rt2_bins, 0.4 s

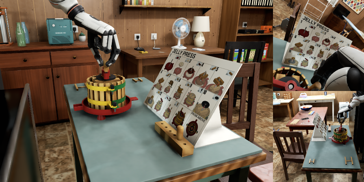R 657 -128 245, 6 -3 -100, 84 -54 7, 8, tips 22 52 176, 34 82 178, 9 81 177, -14 61 80, -31 60 72. Base. Camera 354 -974 414, 44 84 -31, 89 -46 0

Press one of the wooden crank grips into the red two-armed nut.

0 128 129 125 128 128 128 255 128 128 128 128 128 128 128 128 128 128 128 128 128 128 128 128 128 128
